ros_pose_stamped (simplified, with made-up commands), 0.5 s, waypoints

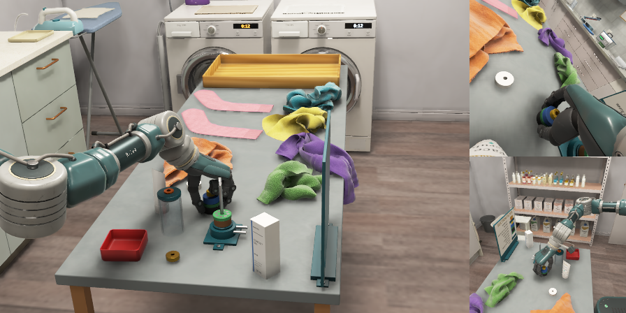R 583 1 16, 0 -1 -100, 85 52 0, 28, tips 15 24 124, 24 67 126, 7 68 126, -10 42 56, -22 42 51. Base. Camera 654 -1123 629, -1 91 -41, 100 -1 -5
pose: {position: {x: 0.5835, y: 0.0014, z: 0.0157}, orientation: {x: 0.487, y: 0.873, z: -0.003, w: 0.002}}
gripper: {position: 0.0284}
thumb: {thumb_x: 0.0149, thumb_y: 0.0241, thumb_z: 0.1243}
index: {index_x: 0.0238, index_y: 0.0669, index_z: 0.1258}
middle: {middle_x: 0.0065, middle_y: 0.0681, middle_z: 0.1257}
ring: {ring_x: -0.0104, ring_y: 0.0421, ring_z: 0.0562}
little: {little_x: -0.0219, little_y: 0.0418, little_z: 0.0508}
base: {forward: 0.0000, left: 0.0000, turn_left: 0.000}

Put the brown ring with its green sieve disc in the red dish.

pose: {position: {x: 0.5832, y: 0.0008, z: 0.0178}, orientation: {x: 0.487, y: 0.873, z: -0.003, w: 0.002}}
gripper: {position: 0.0421}
thumb: {thumb_x: 0.0148, thumb_y: 0.0183, thumb_z: 0.1238}
index: {index_x: 0.0238, index_y: 0.0751, index_z: 0.1252}
middle: {middle_x: 0.0065, middle_y: 0.0754, middle_z: 0.1252}
ring: {ring_x: -0.0104, ring_y: 0.0411, ring_z: 0.0602}
little: {little_x: -0.0219, little_y: 0.0408, little_z: 0.0538}
